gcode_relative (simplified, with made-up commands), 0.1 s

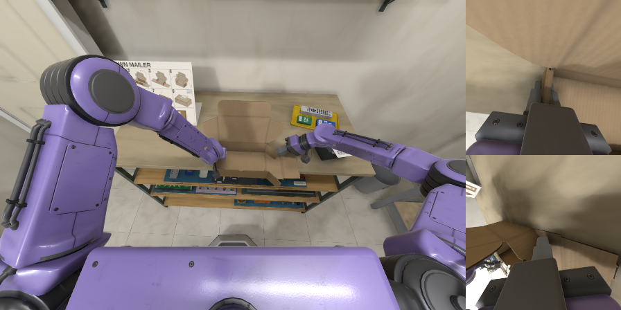R 526 -205 875, 8 71 -70, 0 -71 -71, 0. L 524 72 872, 51 -2 -86, -5 -100 0, 13. Base. Head 0 57. Camera 117 -2 1496, 54 0 -84, 0 -100 0

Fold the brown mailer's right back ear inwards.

T1 G91 G1 X-5.5 Y9.3 Z-0.1 A-4.0 B-1.0 C-0.3 S0.5
T2 G91 G1 X-0.5 Y0.0 Z0.6 A0.0 B0.0 C0.0 S5.8
